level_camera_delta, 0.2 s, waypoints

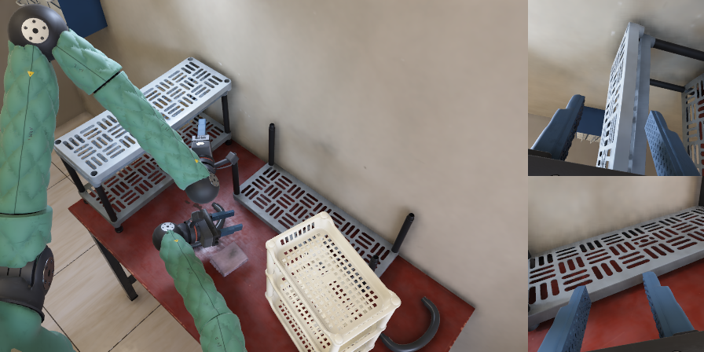R -89 1124 721, 87 23 43, 46 -9 -89, 50. L -172 902 882, -7 5 100, 3 100 -5, 58. Camera 1234, 0 78 62, 100 0 0

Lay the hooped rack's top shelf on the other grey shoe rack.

done
